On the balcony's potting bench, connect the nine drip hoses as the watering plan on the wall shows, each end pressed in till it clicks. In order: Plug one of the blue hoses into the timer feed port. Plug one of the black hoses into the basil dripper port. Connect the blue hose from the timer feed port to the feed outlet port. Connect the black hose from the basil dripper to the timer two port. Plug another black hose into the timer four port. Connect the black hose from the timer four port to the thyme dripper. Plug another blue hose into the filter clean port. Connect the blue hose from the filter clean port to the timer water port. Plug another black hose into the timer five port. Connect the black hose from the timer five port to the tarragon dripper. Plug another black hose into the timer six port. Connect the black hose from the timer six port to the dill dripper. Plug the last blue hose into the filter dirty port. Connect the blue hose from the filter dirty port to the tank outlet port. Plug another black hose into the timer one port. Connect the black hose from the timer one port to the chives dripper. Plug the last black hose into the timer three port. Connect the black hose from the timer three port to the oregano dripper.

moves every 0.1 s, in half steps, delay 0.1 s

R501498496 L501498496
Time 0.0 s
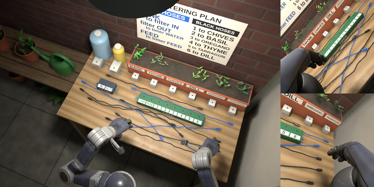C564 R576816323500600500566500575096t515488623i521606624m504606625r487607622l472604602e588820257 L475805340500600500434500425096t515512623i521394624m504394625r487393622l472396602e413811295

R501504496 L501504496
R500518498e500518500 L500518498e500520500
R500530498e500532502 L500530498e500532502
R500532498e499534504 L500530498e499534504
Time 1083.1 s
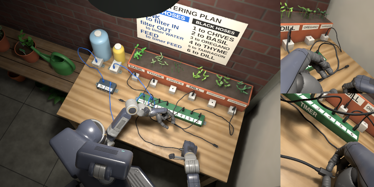C564 R557864334487599508529496596002t517534606i519557607m506544564r490541557l478541552e566827227 L537833361555552435425498434029t515475624i524431625m506431625r490460566l479461559e443860342

R489452519514518524500r500501499 L505502491
R489464517514518524500 L505502491
R489478517512518524500 L505504491
R490486515513518522500 L505504491
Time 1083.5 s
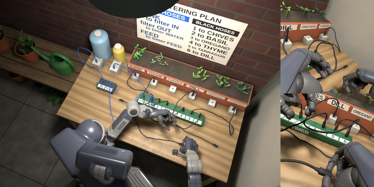C564 R554854339469592523545493589002t517534606i519557607m506545563r490542556l478542551e562832228 L539834359556551435425499434029t515475624i524431625m506431625r490460566l479461559e443860340

R490490515513516520500e480522499 L505502491
R490492515513516520500 L506502489
R492492515513516522500 L508502489
R492490515513516522500 L507502491
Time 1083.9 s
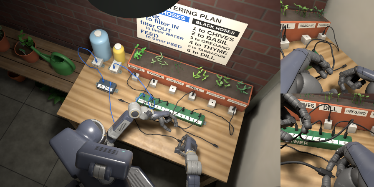C564 R552852343459585534556493583002t517534606i519557607m506545563r490542556l478542551e558836228 L540834357556551435425499434029t515475624i524431625m506431625r490460566l479461559e443860340

R490492515511516520500 L505504493
R488492514511516520500 L505504491
R488490514513516520500 L505502491
R490490515513516520500 L505502491
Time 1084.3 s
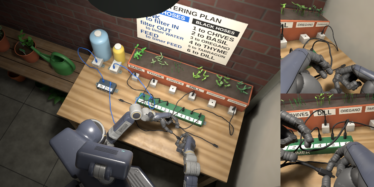C564 R550850346451573547566496575002t517534606i519557607m506545563r490542556l478542551e552842229 L542835355556551435425499434029t515475624i524431625m506431625r490460566l479461559e443860340

R490492513509514518500 L505504491
R493494509508512515500 L505502491
R493496505
hold
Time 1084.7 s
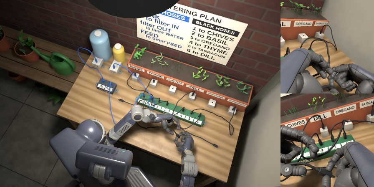C564 R548848349447563557573500568002t517534606i519557607m506545563r490542556l478542551e545848231 L544836354556551435425499434029t515475624i524431625m506431625r490460566l479461559e443860339

L498500500
hold
hold
hold
hold
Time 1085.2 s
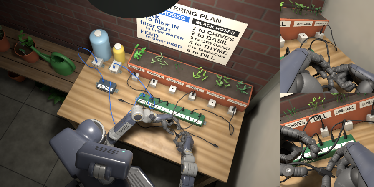C564 R548848350447563557573500568002t517534606i519557607m506545563r490542556l478542551e544848231 L544836354556551435425499434029t515475624i524431625m506431625r490460566l479461559e443860339

hold
L499506496502498498500t500499500
L499514492506496499500t500495499i500503499m500503499r500500499l500500499
L500516490508496501500t500500501i501500500m501500500r499500500l500500501
L499516492506496501500t500496500i500502500m500502500r500500499l500500499
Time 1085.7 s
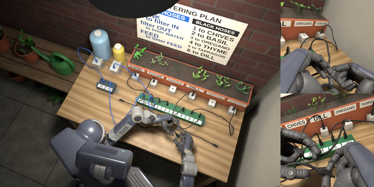C564 R548848350447563557573500568002t517534606i519557607m506545563r490542556l478542551e544848231 L544838353557553437426500433027t515474624i524432625m506432625r490460566l479461559e441861337

L499516492506496499500t500499501m500502501r500500501l500500501
L499516492506496499500t500497499i499501500m500501500
Lt500493498i499503499m500504499r500500499l500500499
L498502498502498500500t500499500i500499500m500501500r500500499l501500500
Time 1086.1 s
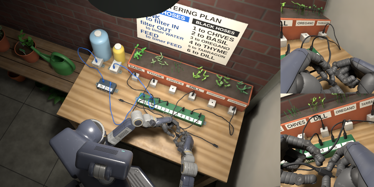C564 R548848350447563557573500568002t517534606i519557607m506545563r490542556l478542551e544848231 L544842352559556441428503431022t515471624i524434625m506434625r490460566l479461560e439861333

Lt500496499i500502500m500503499l500500499
Lt501493499i500503500m500504499r500500497l501500498
Lt500503501i500501501m500499501r500500501l500500501
Lm500498501l500500501
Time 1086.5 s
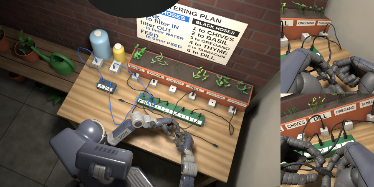C564 R548848350447563557573500568002t517534606i519557607m506545563r490542556l478542551e544848231 L544842351559556442428504430014t516466623i523436625m506438624r490460565l479461558e439861332

Lt499500501i501504500m500503501
Li500506500
Li500506500m500505500
Lt500496500i500505500m500505500
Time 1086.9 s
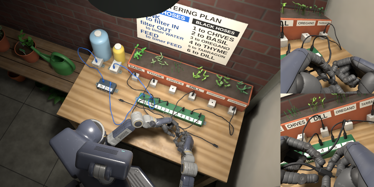C564 R548848350447563557573500568002t517534606i519557607m506545563r490542556l478542551e544848231 L544842351559556442428504430011t515466624i524440626m506440625r490460566l478461559e439861332

Lt500497500i500506500m500505500
Lt500497501i500506500m500506500
Lt500501500i500503500m500501500
Lt500494498i499504498m500504498r500500499
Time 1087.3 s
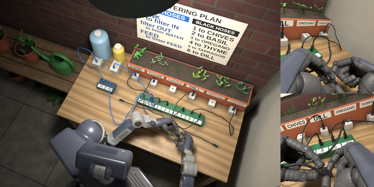C564 R548848349447563557573500568002t517534606i519557607m506545563r490542556l478542551e544848231 L544842351559556442428504430004t515464625i524445626m507444626r490460566l478461559e439861332

Lt501490497i499505498m499506497r500500497l501500497
hold
Lt501492498r500500497
Lr500500497l500500498
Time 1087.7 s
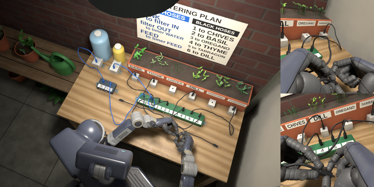C564 R548848349447563557573500568002t517534606i519557607m506545563r490542556l478542551e544848231 L544842352559556442428504430000t515462624i524447626m506447625r490460563l479461557e439861332

Ll500500498
Lr500500497l500499498
hold
Rt501504498i500497499
Rt500499500i500499500 Lm500501500r500499499l500499499
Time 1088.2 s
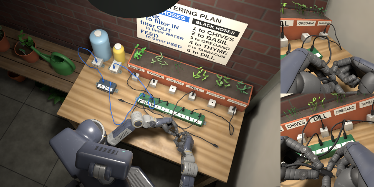C564 R548848349447563557573500568002t517534606i519557607m506545563r490542556l478542551e544848231 L544842351559556442428504430000t515461624i524447626m506449624r490460560l479460554e439861332

R498500500t500498500i500501500 Lt500494499
Rt500497500i500503500 Lr500498500
Rt500496500i499504500
Rt500493500i499509500m500499503r500499502l500499501
